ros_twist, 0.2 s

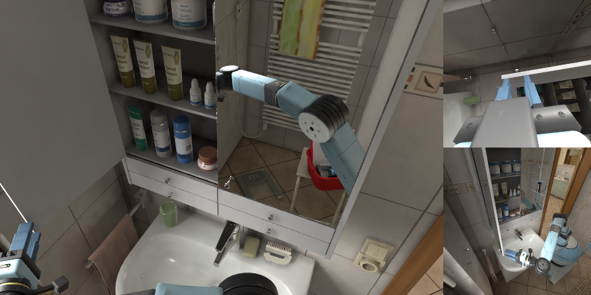R 1001 60 1332, 59 -81 0, 0 0 100, 30. Camera 428 249 1953, 32 -68 -66, -91 -42 -1

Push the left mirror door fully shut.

twist: {linear: {x: 0.129, y: 0.041, z: -0.003}, angular: {x: 0.00, y: 0.00, z: 0.00}}
gripper: {position: 0.030}
